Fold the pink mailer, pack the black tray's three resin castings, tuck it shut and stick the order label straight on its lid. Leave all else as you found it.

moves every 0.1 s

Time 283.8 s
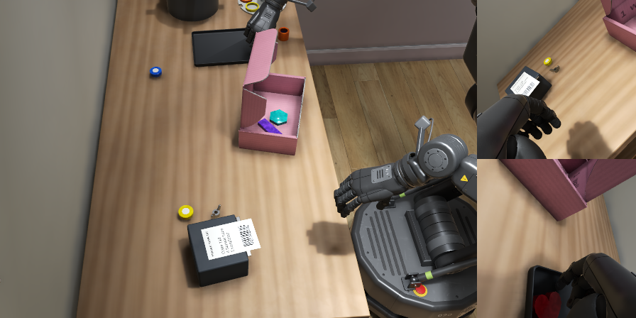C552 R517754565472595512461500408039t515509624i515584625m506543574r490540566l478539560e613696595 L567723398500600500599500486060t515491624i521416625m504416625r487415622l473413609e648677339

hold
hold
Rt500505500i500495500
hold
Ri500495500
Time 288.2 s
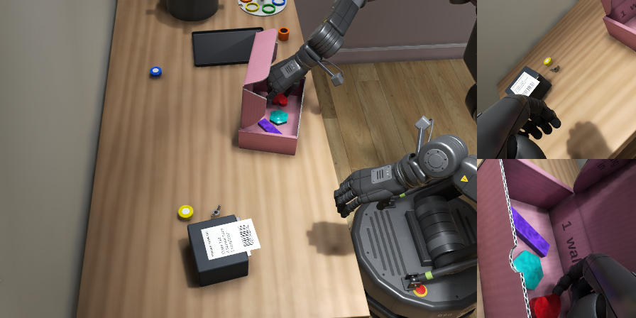C552 R530753507485595527413501450025t515518624i516572625m506545563r490543556l478542550e596702575 L567723398500600500599500486060t515491624i521416625m504416625r487415622l473413609e648677339

R501512502t501515497i501485496
Rt500510499i500490498
Rt500508499i501492499
Rl501500501
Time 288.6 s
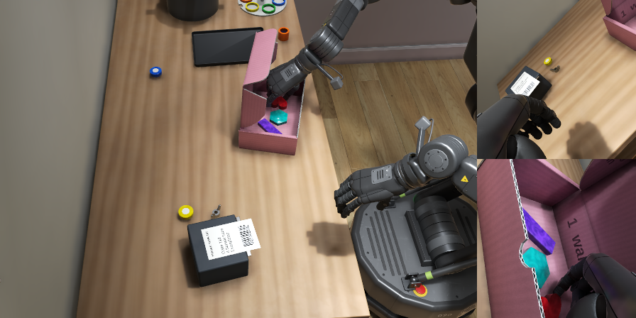C552 R530755507485595527413500450026t515518624i515572625m506545563r490543556l478542550e596703575 L567723398500600500599500486060t515491624i521416625m504416625r487415622l473413609e648677339

hold
Rm500499501r500499500
hold
R500500501
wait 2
R501500501t501510499i501491498
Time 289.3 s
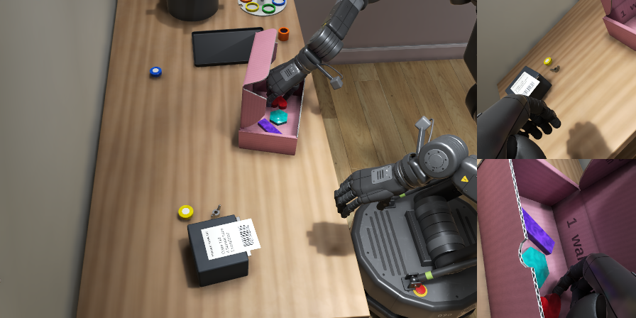C552 R530755507485595527413500450025t515518624i515572626m506544564r490543556l478542551e596703575 L567723398500600500599500486060t515491624i521416625m504416625r487415622l473413609e648677339

Ri501490498m500501499
Rt501512498i501489497r500501499
Rt500506499i500494499 L498495506t500502500i500498500m500498500r500498500l500498500
R501499501t499500500i500500501m500499501r500499500 L492489516500500501500
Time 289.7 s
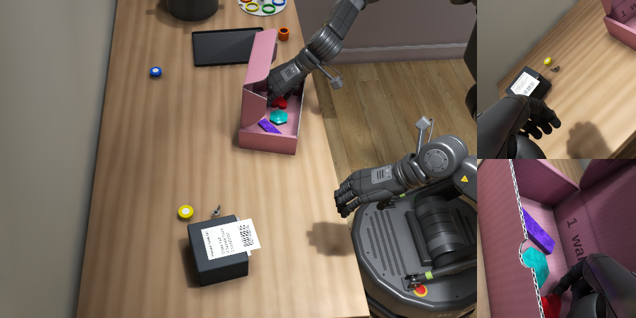C552 R530755507485595527413500450026t515518624i515572625m506545563r490543556l478542551e596703575 L567723398500600500599500486061t515491624i521415625m504415625r487415622l472413609e647677339

Rt500499500i500501500r500499500 L484481528
R500498501t500498500i501502500 L478475537500501502500
R500491501t500498500i500502500e498493501 L475471543
R501477500t500497500i500503500e496487502 L474470545500500502500
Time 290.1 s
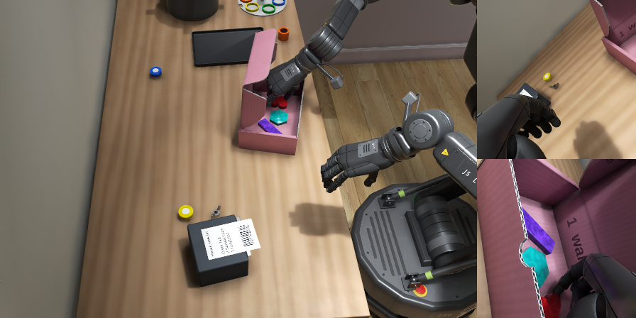C552 R530754507485595527413501450028t515515624i515574626m506544564r490542556l478542551e596703575 L559714411499600500599501485064t514493624i521414625m504414625r487413622l473411609e632676344

R505462498t500495500i500507500m500499504r500499504l500499501e495482503 L475469545500500502500
R511450495t500497500m500500506l500498505e494480502 L476469544501500503500
R522450499498498500500m500499507r500497505l500499504e502480511 L475469544501501503500
R535460510494495499500m500500506r500499505 L475470543
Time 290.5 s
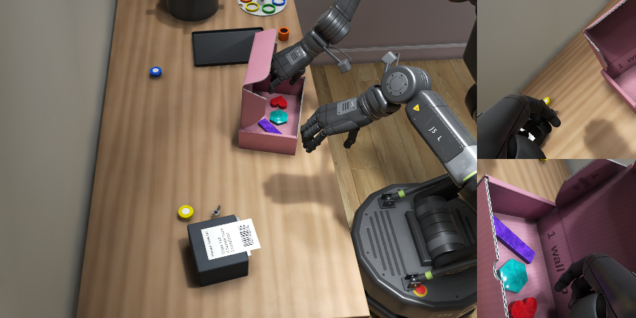C552 R533737506484595526414500450035t514512624i515581626m506544569r490541560l478540555e595695577 L549703428496600501599504485064t514493624i521414625m504414625r487413622l473411609e614671356

R538475528490492499500m500500504r500500504l500500502 L474470545500501502500
R529487546487489498500m500500503r500501503 L475472547500500503500e466483540
R515496558487486498500r500500502l500500502 L474476548500500503500e469484542
R503499563487485498500m500500501r500500502 L472483548500500503500e471487545
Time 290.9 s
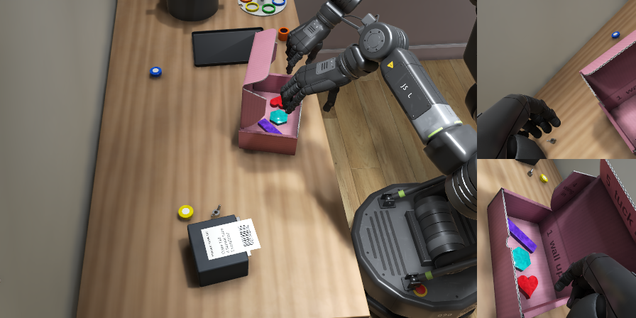C552 R545731520484598510421493439035t514512624i515581626m506543574r490540565l478540557e613690596 L539693445493600501599507484064t514493624i521414625m504414625r487413622l473411609e600664371

R487502558488486499500l500500502 L471489548e473491548
R469504547490486500500l501499502 L470494548501501502500e476494549
R454508531492486500500 L470496548501501503500e479495551
R445511518494485500500 L470498548e482496553
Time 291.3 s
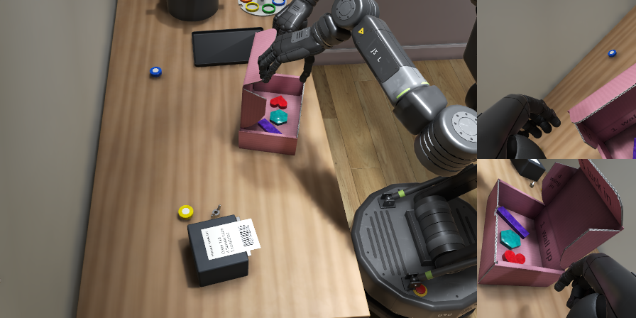C552 R535733538485599494434485426035t514512624i515581626m506543574r490540566l479539559e621688602 L527690464491600502598509483064t514493624i521414625m504414625r487413622l473411609e591661390

R443511507494485500500 L471496548501500503500
R445511501495485501500 L473497546501500503500
R451512491495486501500 L474498545
R459513474496486501500 L474501546500501503500e496496561
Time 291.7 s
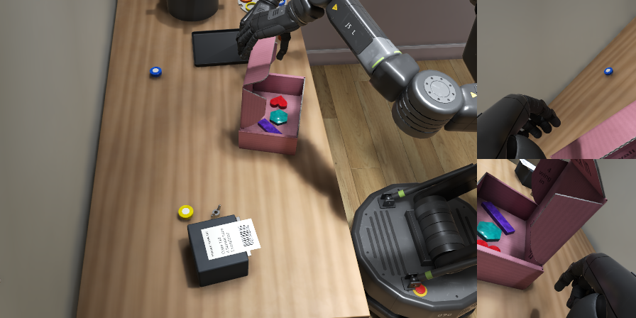C552 R513738539488598483450479416035t514512624i515581626m506543574r490540566l479539559e604696587 L515689483489599502598511483064t514493624i521414625m504414625r487413622l473411609e586661411

R469513461496487501500 L478506541e501493555
R479510461497489501500 L489514526
R488506472498493501500 L499517510
R495502485 L503512500
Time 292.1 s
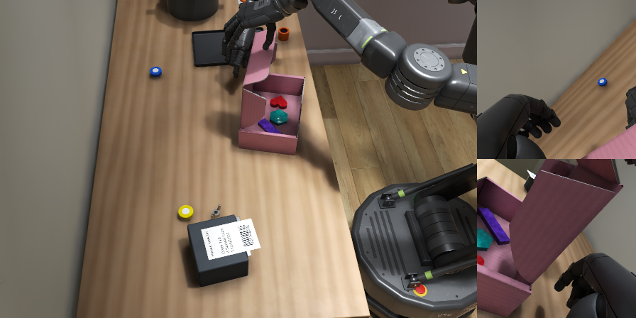C552 R503743526490597476463474411035t514512624i515581626m506543574r490540566l479539559e590698569 L509694495487599502598513483064t514493624i521414625m504414625r487413622l473411609e586660425

R500499494500499500500 L502503499501500501500
R501498500
hold
R501499500
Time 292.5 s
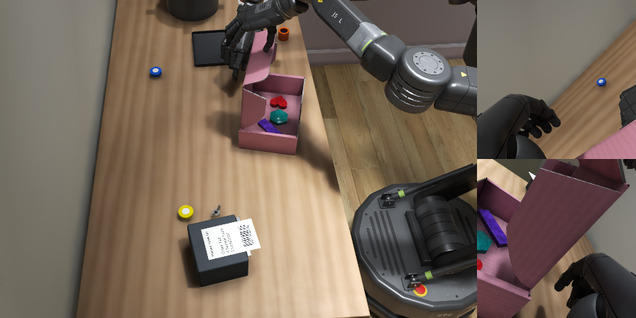C552 R503743524491597476464474410035t514512624i515581626m506543574r490540566l479539559e589698567 L509695495487599502598514483064t514493624i521414625m504414625r487413622l473411609e586661425

hold
hold
L502499498
R502498498 L503498497
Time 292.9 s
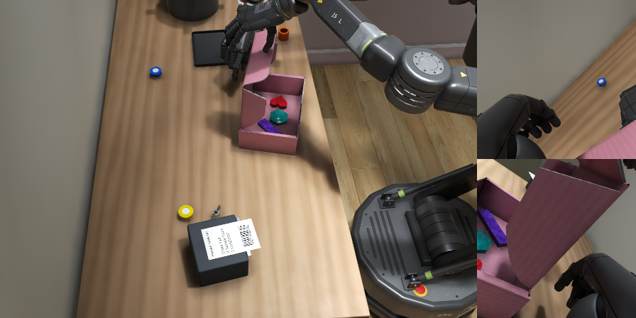C552 R503743524491597476464474410035t514512624i515581626m506543574r490540566l479539559e589698567 L509695495487599502598514483064t514493624i521414625m504414625r487413622l473411609e586661425

L503498496
hold
hold
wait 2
L501501500
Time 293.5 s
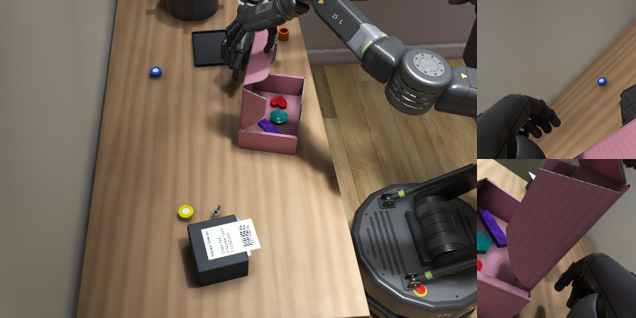C552 R503743524491597476464474410035t514512624i515581626m506543574r490540566l479539559e590698567 L510695494487599502598514483064t514493624i521414625m504414625r487413622l473411609e586661424

L502504501
L502506501
R501498498 L503507500t501500500
R501499492500498500500 L508508498500500499500
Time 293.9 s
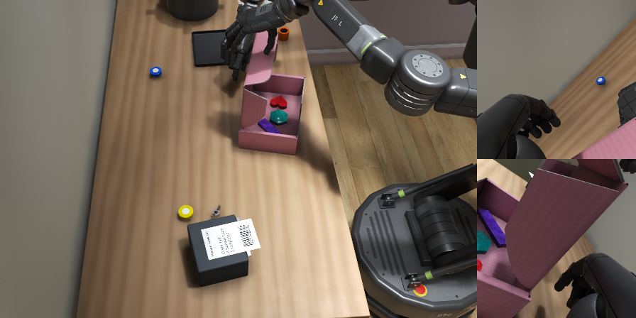C552 R503743524491597476464474410035t514512624i515581626m506543574r490540566l479539559e590698567 L510697495487599502598514483064t514493624i521414625m504414625r487413622l473411609e586662424

R501500484500496500500 L513510496499499496500
R501502476500494500500 L515512496499500492500
R501502473500493501500 L514515497498500488500
R501503472500493501500 L514517497498500488500
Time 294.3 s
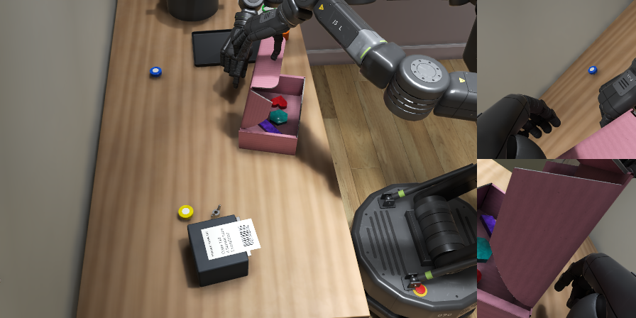C552 R503744516492597475470474408035t514512624i515581626m506543574r490540566l479539559e587698562 L515702494496600501598504483063t515492624i521414625m504414625r487413622l473411609e585664423

R502503471500493500500 L516517497498500489500
R504503471500493500500 L518517496498500491500
R506502472500492500500 L520518495499500492500t500501501
R506502477500494500500 L520519495499500495500e499507490
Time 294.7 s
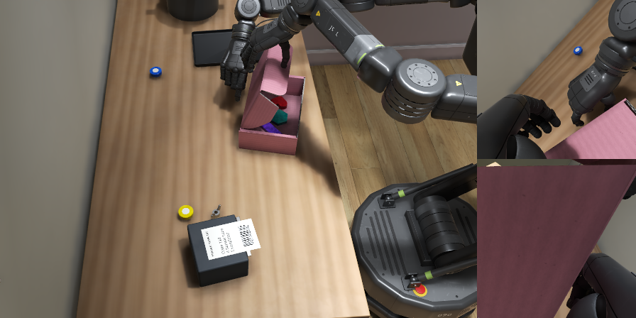C552 R504746506494597474479474406035t514512624i515581626m506543574r490540566l479539559e584699553 L521709493509600498598491483063t515492624i521414625m504414625r487413622l473411609e585666423

R506501483500495500500 L519521496499500496500e499507491
R504500491 L517522496
L515523497500500499500
L513525497501500501500
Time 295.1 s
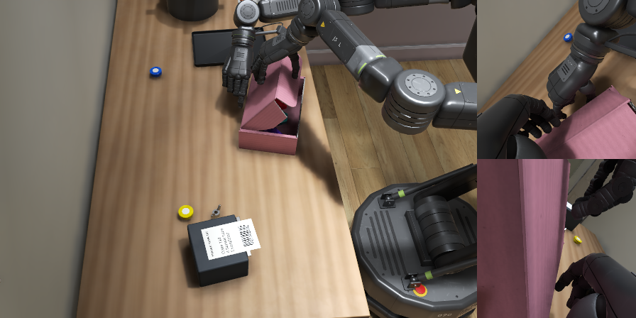C552 R505746501496596474483474405035t514512624i515581626m506543574r490540566l479539559e583699551 L528717492513599497598487483065t515494625i521414625m504414625r487413622l473411609e584670419

L510525497501500503500t500498499
L508522498501500507500
L505516498501500509500t500497499
L504510499501500507500t500496500i500503500m500502500r500504500l500503500
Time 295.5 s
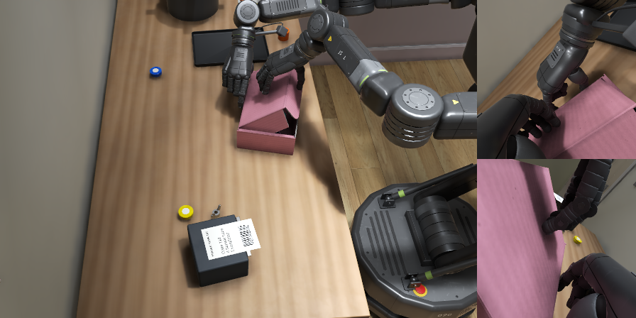C552 R505746501496596474483474405035t514512624i515581626m506543574r490540566l479539559e583699551 L531725491506600499598494483068t515496624i521414625m504413625r487413622l473411609e584674414

R501499499 Lt500492501i500505500m500503500r500506500l500506500
Rt501501500 L500502499
Li500503500
hold
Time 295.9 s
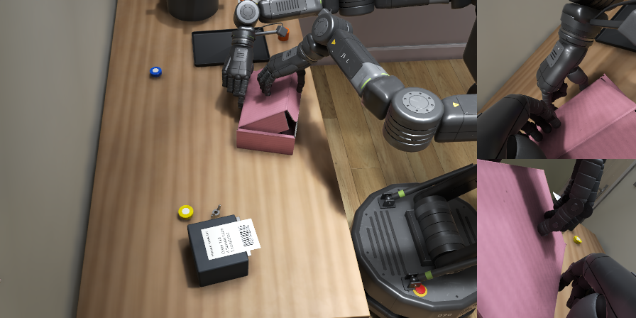C552 R505746501496596474483474405035t515512624i515581626m506543574r490540566l479539559e583699550 L531726491503600499599497483065t515495625i521416625m504414625r487419622l473417609e584675413

hold
hold
L500505498501500503500
L501509498502501506500
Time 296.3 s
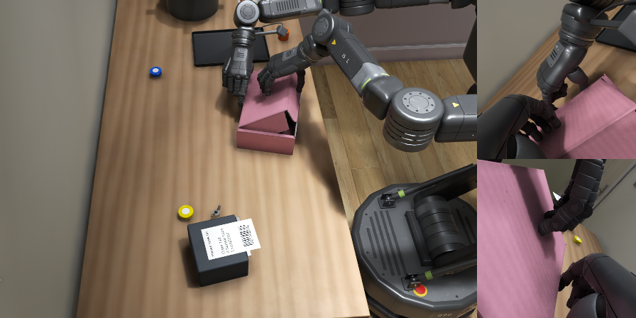C552 R505746501496596474483474405035t515512624i515581626m506543574r490540566l479539559e583699550 L531727491501600499599499483064t515495625i521417625m504414625r487419622l473417609e585675413

L502514498502501509500e501506491
L504516497502501510500
L505516497501500508500t500494500i500499501
L506515498501500505500i500500501
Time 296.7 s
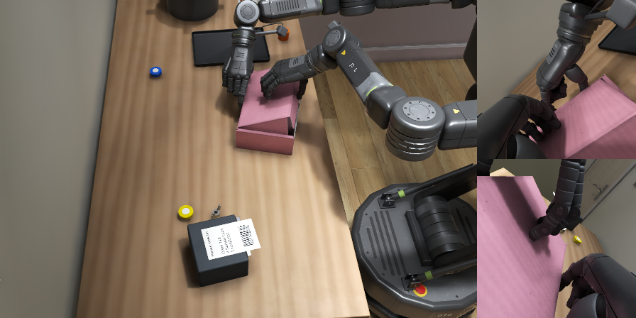C552 R505746501496596474483474405035t514512624i515581625m506543574r490540566l479539559e583699550 L532731491488599502598512482064t515495625i521418625m504415625r487419622l473417609e585678409

L504510498
Lt500495500
Rt502500500 L500502499
Lt500496500
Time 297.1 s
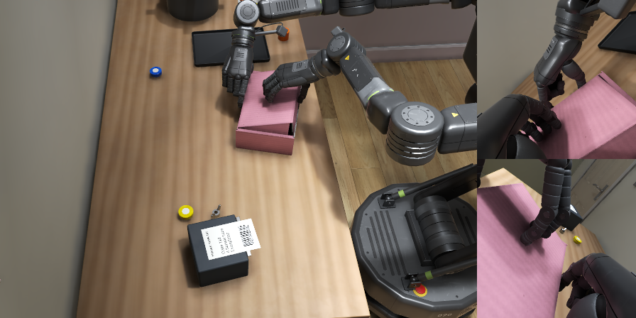C552 R505746501496596474483474405035t515512624i515581625m506543574r490540566l479539559e583699550 L533734491486599503597515482064t515495625i521417626m504415625r487419622l473417609e585679408

Lt500497500i500499500
L501502499499500498500m500500501
L504502498499500496500t500497500
L506502498499500493500t500498500
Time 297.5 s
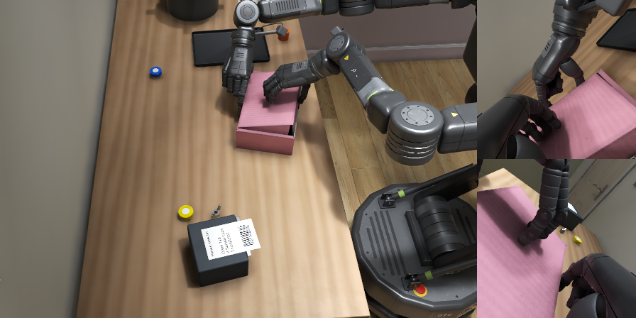C552 R505746501496596474483474405035t515512624i515581626m506543574r490540566l479539559e583699550 L534734490488599502598512482064t515494625i521417626m504414625r487419622l473417609e585679408

L507503498498500490500t500497500i500501500m500502500r500502500l500502500
R500494505502501500500 L506504498498500488500t500499500i500498500m500501500r500494500l500497500
R497487515505503499500t499500500e499488507 L504506499498500487500i500501500m500502500r500502500l500499500
R498474525507505498500e501481518 L501507499498500487500l500501500
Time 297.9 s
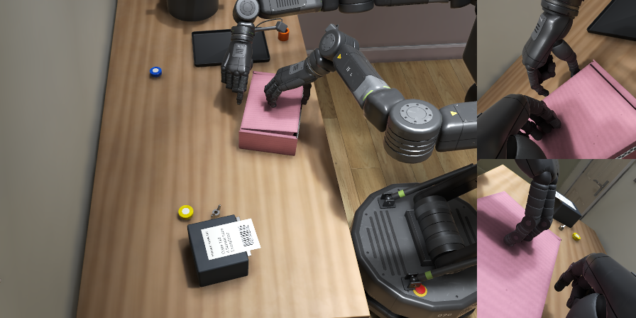C552 R504744505496597478481478404035t516512624i515581626m506543574r490540566l479539559e583697552 L536736490503600499598497482063t515493625i521416626m504414625r487418622l473416609e585679410

R503462529509507498500e505477531 L500506499498500488500i500499500m500501500r500496500l500496500
R515457527511508497500 L499504499498500490500i500497500m500499500l500496500
R528463521511508497500 L500504499498500493500
R525479511508505498500 L501505499499500496500i500496500l500498500
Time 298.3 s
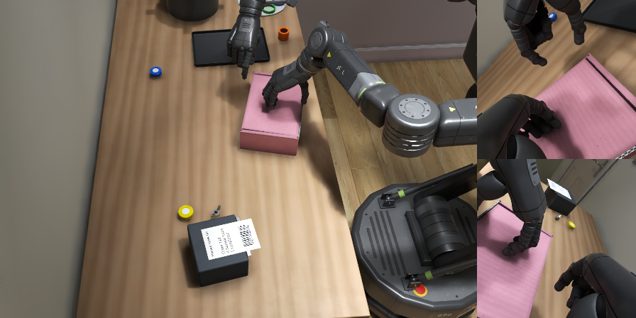C552 R511729515498600492471491405035t515512624i515581626m506543574r490540566l479539559e587689567 L535737490514599497597485482063t515493625i521416626m504414625r487413622l473413610e585679413

R499500498500500500500 L500499499500500500500i500496500
Li500496500
Li500496500
hold
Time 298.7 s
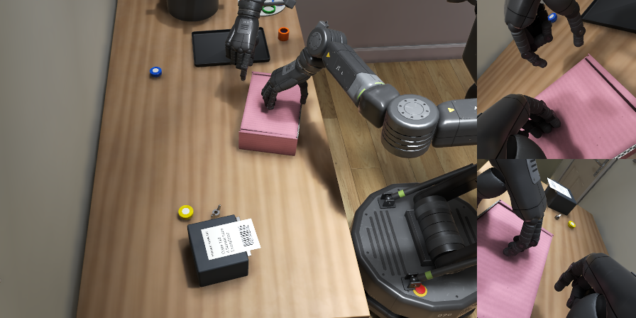C552 R508731514498600490472490405035t515512624i515581626m506543574r490540566l479539559e586689566 L535737490514599498597486482064t515493625i521414626m504413625r487413622l473411609e585679413

hold
R521490505504503499500 L503503499500500499500
R538483509508505498500 L502506499499500497500
R544480510509506498500 L503507499
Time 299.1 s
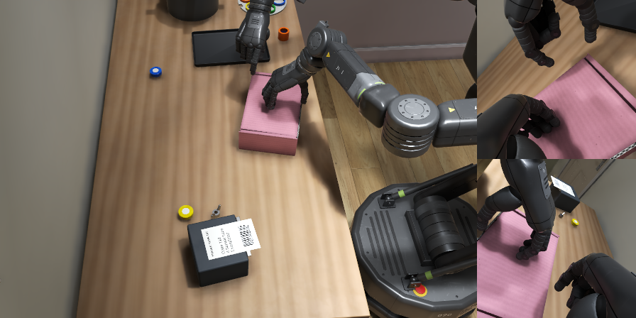C552 R517727517499600497468496405035t515512624i515581626m506543574r490540566l479539559e590688573 L535737490515599497597485482064t515493625i520413625m504413625r487413622l473411609e585680414

R528488506 L503508499499500497500
R510496501502502499500 Li501499500
Lm500501500
Li502500500
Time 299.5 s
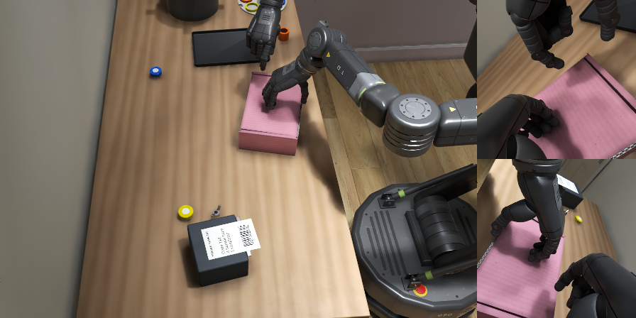C552 R522726518500600500465500406035t515512624i515581626m506543574r490540566l479539559e594687579 L535737490515599498597485482064t515493625i520413625m504414625r487413622l473411609e585680414

hold
hold
Lm500499501
R500498500
Li502499501m500498501
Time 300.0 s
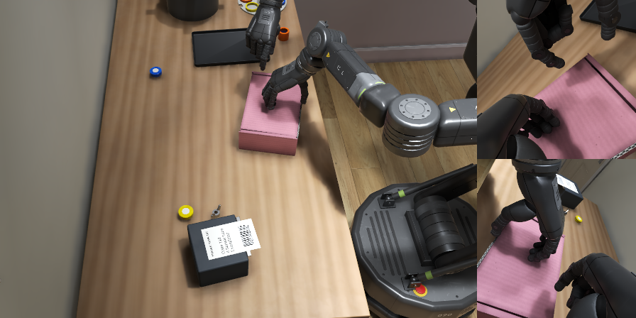C552 R522725518500600500465500406035t515512624i515581626m506543574r490540566l479539559e594687579 L535737490515599498597485482064t515493625i521413625m504415625r487413622l473411609e585680414

hold
Lm499498501
hold
R500499499t500502500i500498500 Lt500499500i501501501m499501501r500501500
R499499498t500507500i500493500e499496499 L503502499t500493500i500507500m500507500r500507500l500506500
Rt500512500i500488500 L504494498t500489500i500512500m500512500r500511500l500511500
R499499498t500511500i500488500 L505482490499500498500t500489500i500511500m500512500r500512500l500510500
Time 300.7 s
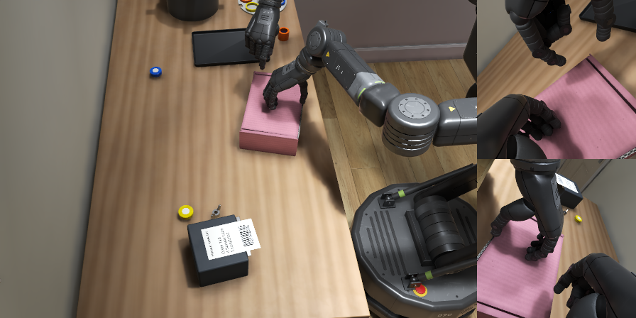C552 R521726518500600500465500406026t515518624i515575626m506543574r490540566l479539559e594686579 L536737490516599497597484482052t515487625i521419625m504421626r487419622l473417610e585679414

Rt500510500i500487500 L505469478t500490500i500511500m500507500r500511500l500510499
Rt500510500i500494500 L506471461500497507500t500492500i500505500m500505500r500506500l500504500
Rt500503500i500494500 L507482448500495514500t500497500i500505500r500504500l500504500e510488446
Rt500504500 L507491439499493520500i500501500m500501500l500502500e515492440
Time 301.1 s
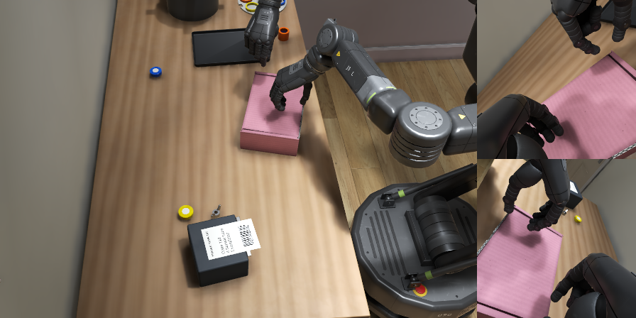C552 R521725518500600500465500406009t515529625i515564626m506543574r490540566l479539559e594685579 L537728477508600497599492485033t515477625i521429625m504429626r487429622l473426609e586674400

Rt500501499i501496499 L507495438499492521500t500496499i500504499m500502499e519497442
Rt500509498i501490497m500500498r500500498l500500499 L506497438499492522500t500499500i500501500m500501500e522502447
Rt500502500i500499500m499500500r499500500l500500501 L505499439499492521500t500497500i500502500m500501500e525506449
Rt500504499i500497499m500500499r500500499l500500499 L503501439499492521500t499500500i500499500e527510453
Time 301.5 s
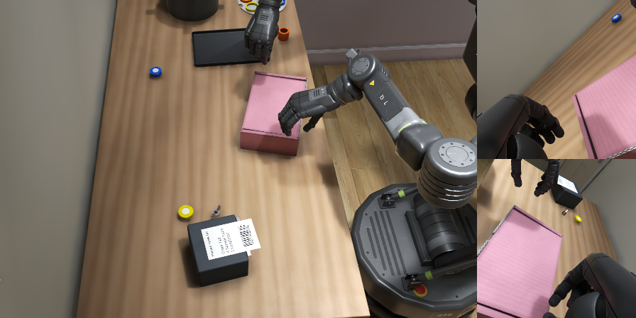C552 R521725518500600500465500406000t515534623i516556624m506543573r490540565l479539559e594686579 L538726454479598495598520496030t515476624i521431625m504431625r487430622l473428609e595674379

Rt500498501i499505501m500500501r500500501l500500501 L501503439499492521500e530514455
L497505440499492521500t500501500e531516460
L495507441499492521500e532517464
L493509441499492522500e532518469
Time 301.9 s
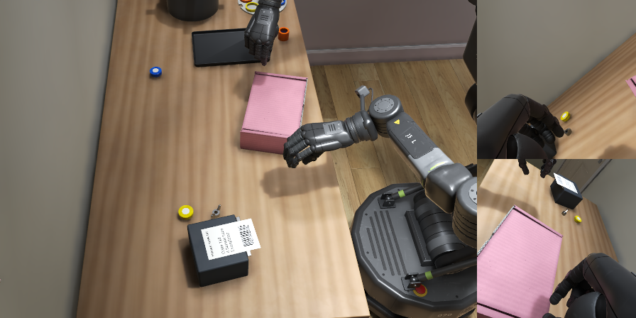C552 R521725518500600500465500406004t515533624i516560625m506543574r490540566l479539560e594686579 L536728430454588491588547506030t515476624i521430625m504431625r487430622l473428609e607680362

L493509441499492522500e532519473
L492509440499492522500e531518476
L491509441499492522500e527517481
L485513447499493518500e518516489
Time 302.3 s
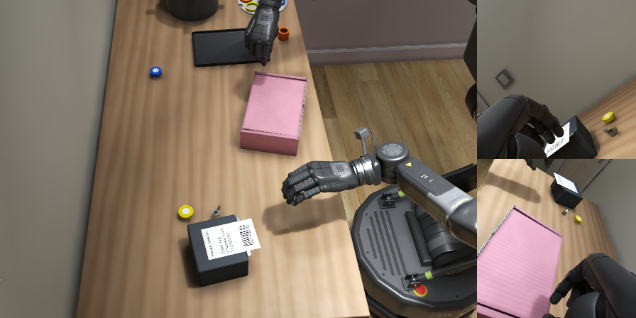C552 R521726518500600500465500406004t515532624i516561625m506543574r490540566l479539560e593686579 L532731407432571484570570513030t515476624i521430625m504431625r487430622l473428609e619687353

L477517454499495514500e508514497
L473519468499497508500
L475518482
L484511494
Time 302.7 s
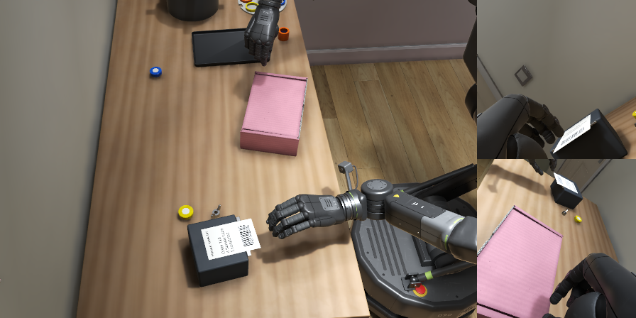C552 R521725518500600500465500406004t515532624i516561625m506543574r490540566l479539560e593686579 L522738393424562480560579516030t515476624i521430625m504431625r487430622l473428609e620692353

hold
hold
L501499501
hold
